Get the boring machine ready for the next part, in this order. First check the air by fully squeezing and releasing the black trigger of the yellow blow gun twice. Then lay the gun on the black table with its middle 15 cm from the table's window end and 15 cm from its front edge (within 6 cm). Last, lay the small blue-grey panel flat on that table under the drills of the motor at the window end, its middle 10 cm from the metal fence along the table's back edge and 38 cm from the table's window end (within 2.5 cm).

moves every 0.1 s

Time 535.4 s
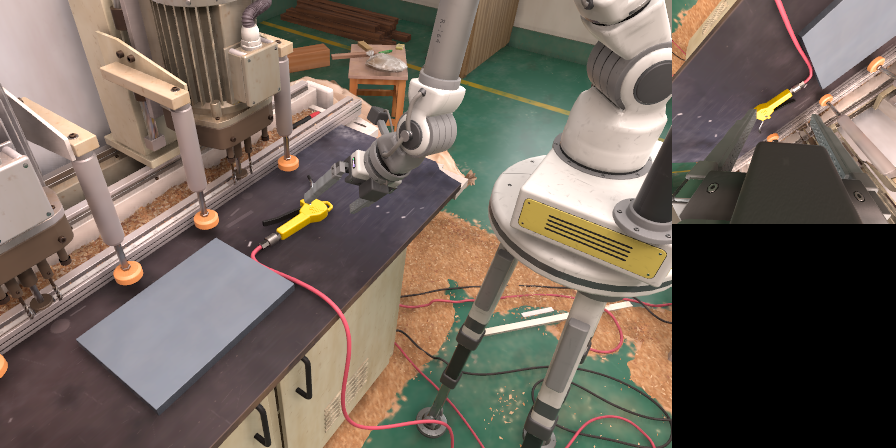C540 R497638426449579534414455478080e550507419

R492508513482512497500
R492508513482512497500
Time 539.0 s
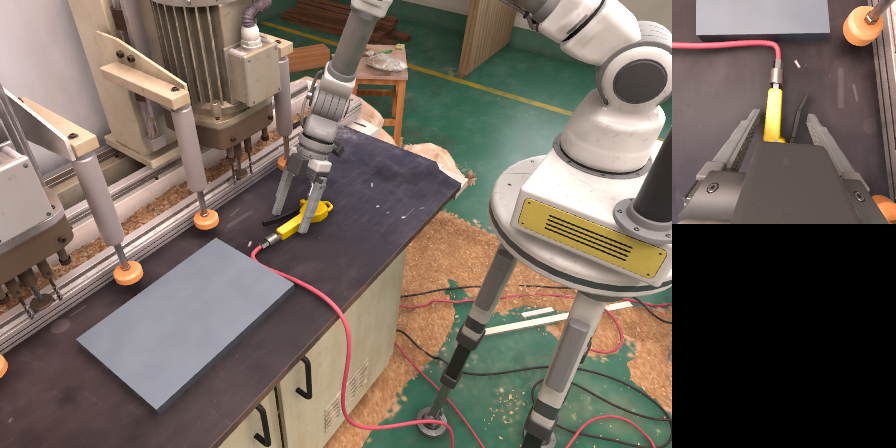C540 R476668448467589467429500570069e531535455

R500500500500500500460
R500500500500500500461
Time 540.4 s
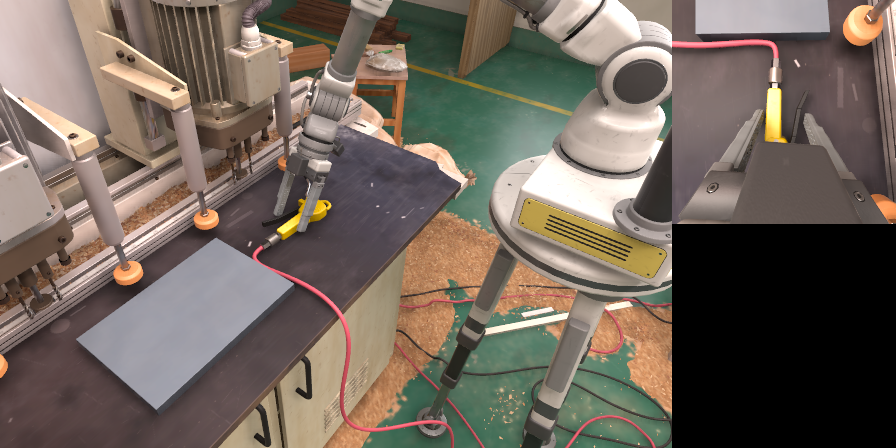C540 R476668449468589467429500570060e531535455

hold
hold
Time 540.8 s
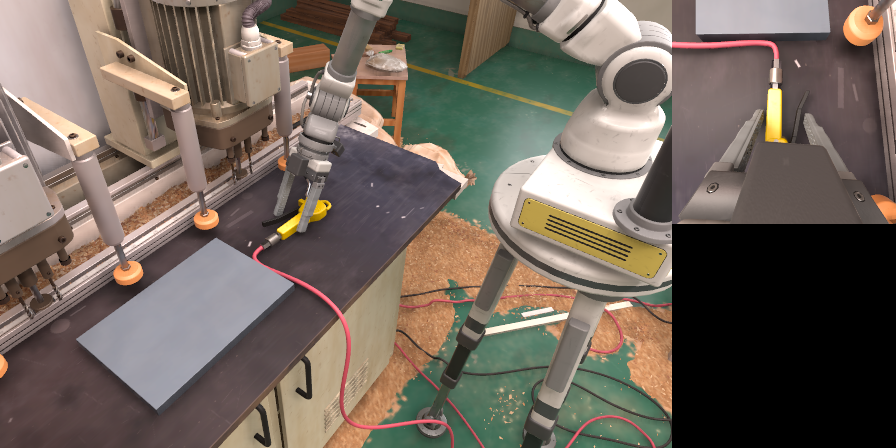C540 R476668448468589467429500570060e531535455

R500500500500500500460
hold
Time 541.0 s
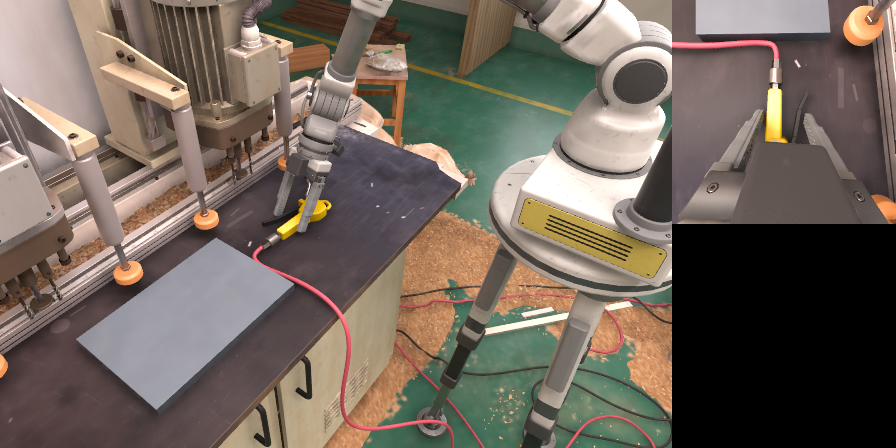C540 R476668448468589467429500570054e531535455

hold
hold
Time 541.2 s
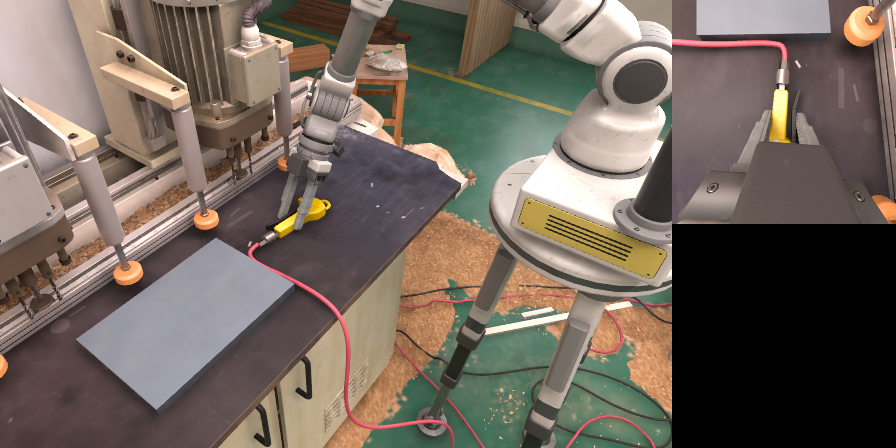C540 R476668448468589467429500570034e531535455

hold
hold
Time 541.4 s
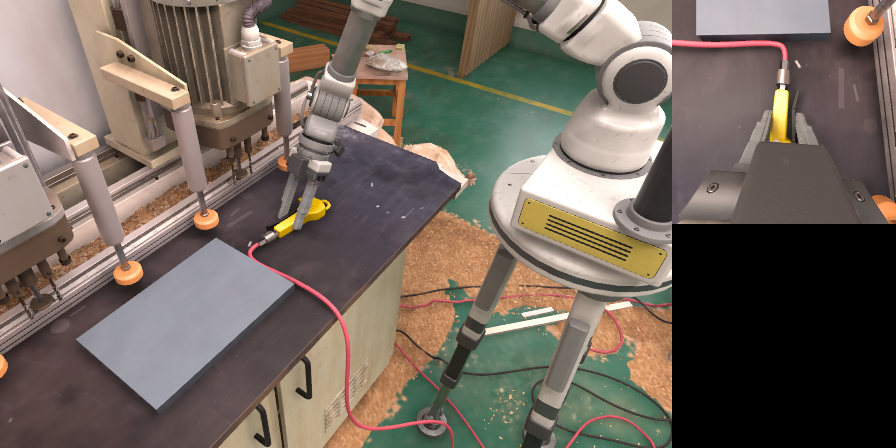C540 R476668448468589467429500570034e531535455

hold
hold
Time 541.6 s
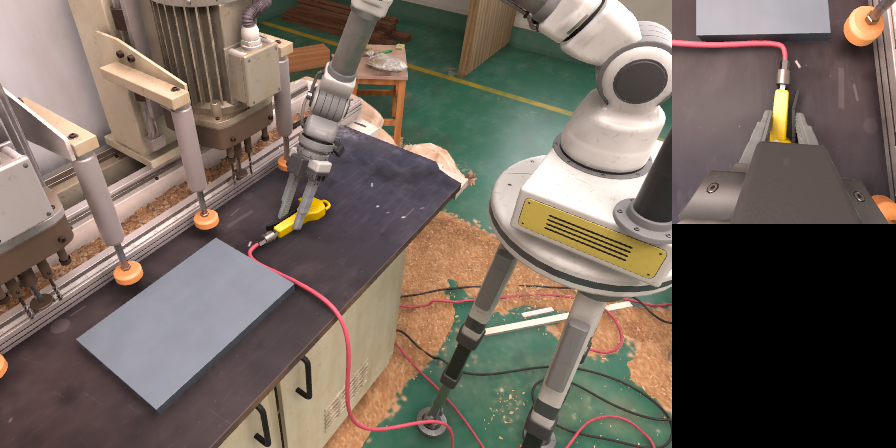C540 R476668448467589467429500570034e531535455

hold
hold
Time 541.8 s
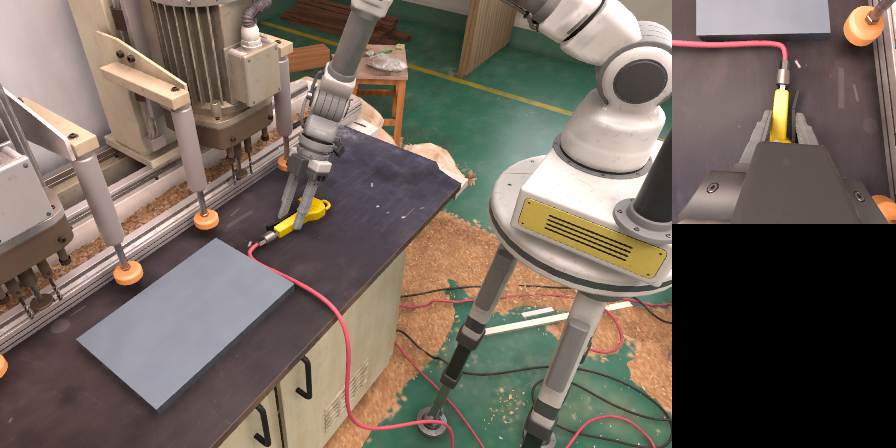C540 R476668448467589467429500570034e531535455

hold
R500500501500500500540
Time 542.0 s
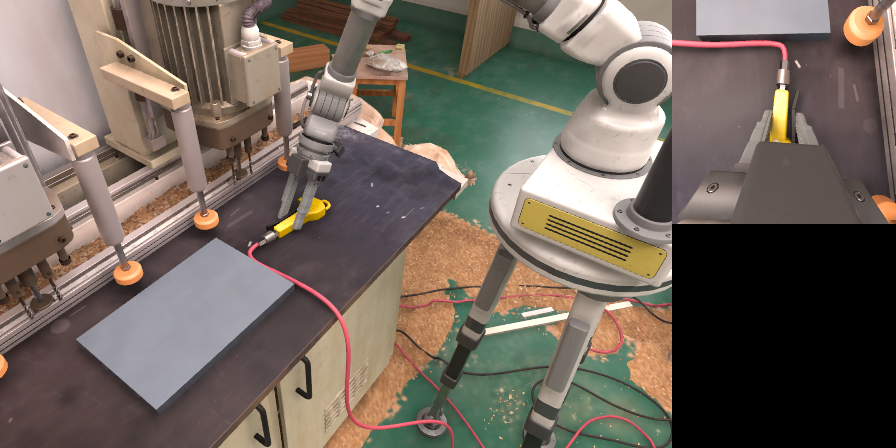C540 R476668448467589467429500570034e531535455

R500500501500500500540
R500500501500499500540
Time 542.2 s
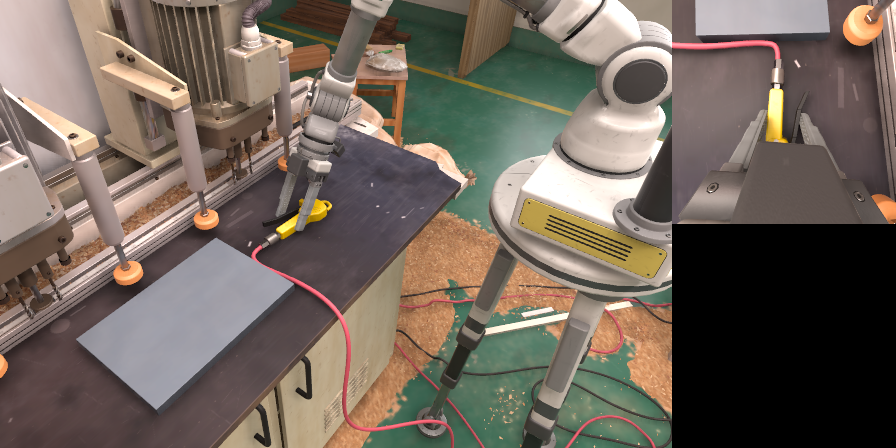C540 R476668449467589467429500571055e531535455

R500500500500499500525
hold
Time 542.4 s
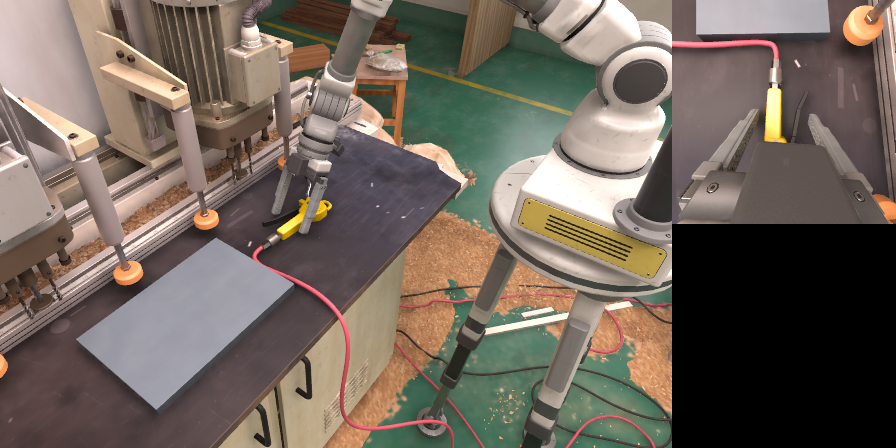C540 R476668449468589467429500570074e531535455

hold
hold
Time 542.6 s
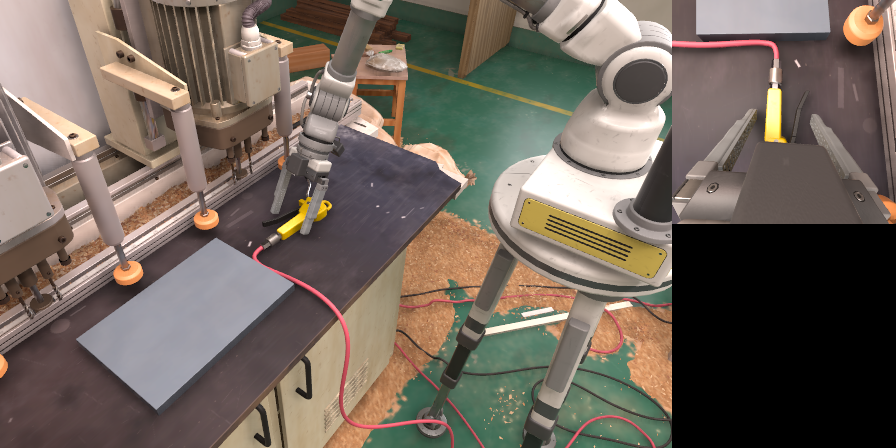C540 R476668449468589467429500570080e531535455

hold
hold
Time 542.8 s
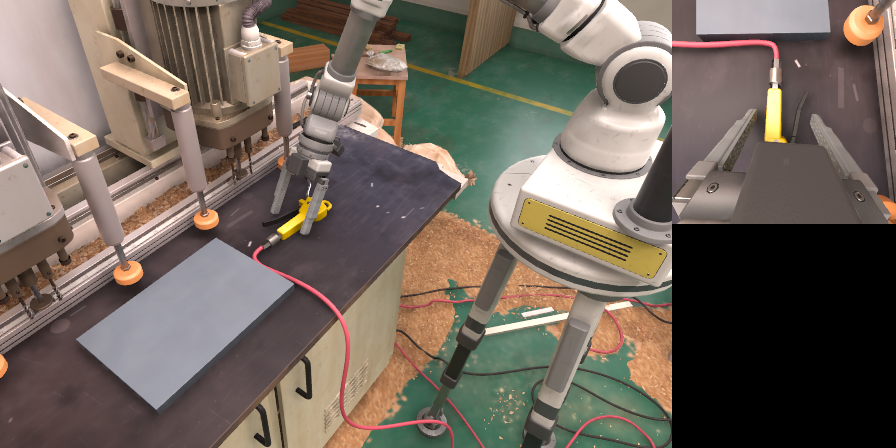C540 R476668449468589467429500570080e531535455

hold
hold
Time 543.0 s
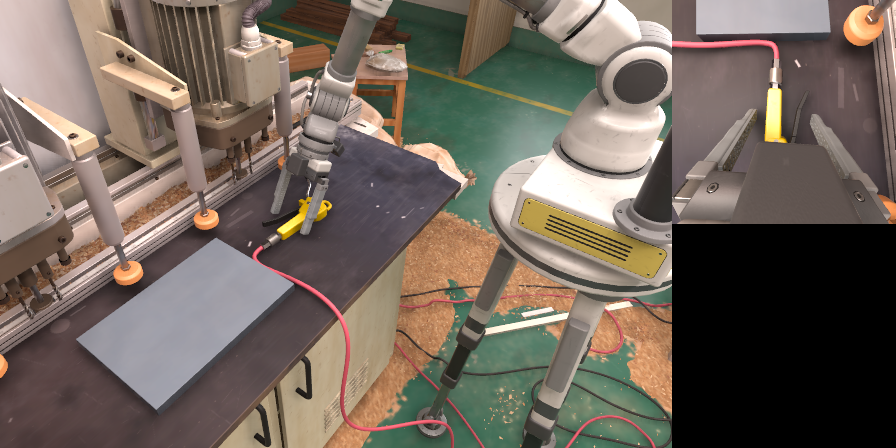C540 R476668449468589467429500570080e531535455

hold
R507500508
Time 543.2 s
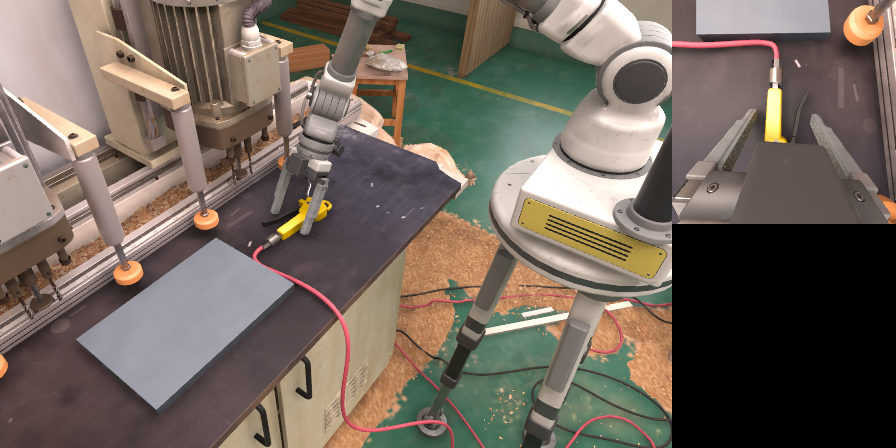C540 R476668449468589467429500570080e531535455

R515500515500499500500
R520500522500498500500
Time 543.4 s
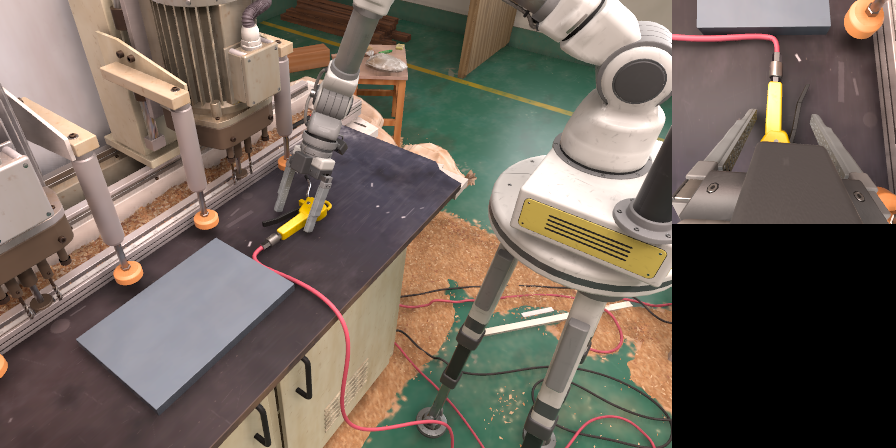C540 R479668451468589467428500570080e532535457

R521500521501497499500
R518500519
